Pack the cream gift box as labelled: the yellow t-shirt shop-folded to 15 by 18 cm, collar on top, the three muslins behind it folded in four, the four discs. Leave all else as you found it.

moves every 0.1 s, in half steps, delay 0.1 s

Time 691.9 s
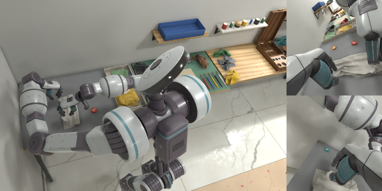C552 R409858482486599498402486489022t521536653i530579654m506579654e548811530 L382856517496600496425494434022t521463653i530421655m506421654e399805400

R502500500500506500500t500498500i500503500m500502500
R502502498500514498500t500495500i500506500m500506500
R504504496498526498500t500494500i500507500m500507500
R502502496500534498500e498530472
R504506494500536496500m500502500
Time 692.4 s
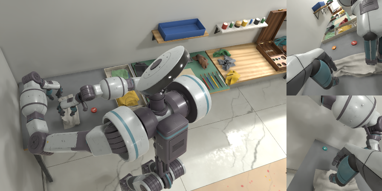C552 R410859482487599499401487505035t521531653i530586654m506586654e548816526 L382856517496600496425494434022t521463653i530421655m506421654e399805400

R504504496500538496500
R506508496500538498500 L500502500
R504508496500538498500
R504510496500538496500
R502510498500538496500
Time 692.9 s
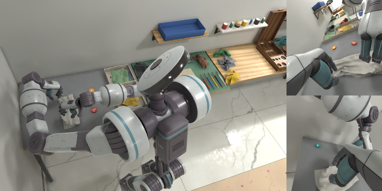C552 R411861481491600502409491539036t521530653i530586654m506586654e546824516 L382856517495600496425494434022t521463653i530421655m506421654e399805400

R502510500500538496500e479522464
R504512498500538496500e477518464
R504512500500538498500
R502512498500538498500
R502516500500536498500
